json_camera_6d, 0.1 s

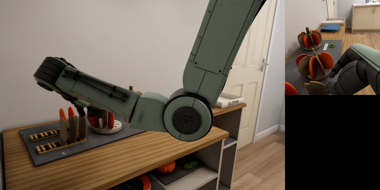R -202 65 727, -34 62 71, 87 -8 49, 4, tips 20 39 149, 21 73 150, 8 52 89, -13 49 80. Base. Camera 386, 2 -97 -24
{"arm": {"position": [-0.202, 0.065, 0.727], "rotation": [-0.359, -0.780, 0.512, 0.870, -0.082, 0.486], "gripper": 0.004, "thumb": [0.020, 0.039, 0.149], "index": [0.021, 0.073, 0.150], "middle": [0.008, 0.052, 0.089], "ring": [-0.013, 0.049, 0.080]}, "base": [0.000, 0.000, 0.000]}

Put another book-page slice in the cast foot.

{"arm": {"position": [-0.207, 0.075, 0.732], "rotation": [-0.347, -0.792, 0.502, 0.871, -0.074, 0.486], "gripper": 0.004, "thumb": [0.020, 0.039, 0.149], "index": [0.021, 0.073, 0.150], "middle": [0.008, 0.051, 0.089], "ring": [-0.013, 0.049, 0.079]}, "base": [0.000, 0.000, 0.000]}
